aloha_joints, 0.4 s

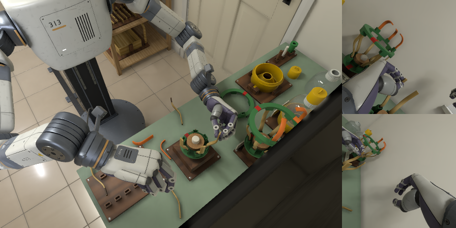R joints 68 23 -40 88 53 -64 -14, 709 -67 297, 51 9 -85, 52 75 39, 16, tips 15 31 125, 24 62 125, 7 63 125, -10 41 66, -21 39 60. L joints 26 41 -32 102 -5 -16 141, 667 175 191, 54 -84 1, -84 -54 -5, 0, tips 15 -41 123, 24 -53 125, 6 -52 125, -11 -43 56, -22 -42 51. Torso joints 635. Base. Camera 836 -132 812, -43 32 -85, 60 80 0
[0.455, 0.717, -0.557, 1.786, -0.095, -0.274, 2.452, 0.00, 0.015, -0.041, 0.123, 0.024, -0.053, 0.125, 0.006, -0.052, 0.125, -0.011, -0.043, 0.056, -0.022, -0.042, 0.051, 1.188, 0.407, -0.695, 1.531, 0.919, -1.122, -0.237, 0.17, 0.015, 0.031, 0.125, 0.024, 0.062, 0.125, 0.007, 0.063, 0.125, -0.010, 0.041, 0.066, -0.021, 0.039, 0.060, 0.635, 0.000, 0.000, 0.000]

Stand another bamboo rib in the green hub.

[0.453, 0.715, -0.556, 1.785, -0.095, -0.273, 2.452, 0.00, 0.015, -0.055, 0.116, 0.022, -0.046, 0.121, 0.005, -0.044, 0.121, -0.011, -0.043, 0.056, -0.021, -0.041, 0.051, 1.186, 0.403, -0.701, 1.545, 0.935, -1.135, -0.244, 0.17, 0.015, 0.030, 0.125, 0.024, 0.063, 0.126, 0.007, 0.063, 0.125, -0.010, 0.041, 0.066, -0.021, 0.039, 0.060, 0.635, 0.000, 0.000, 0.000]
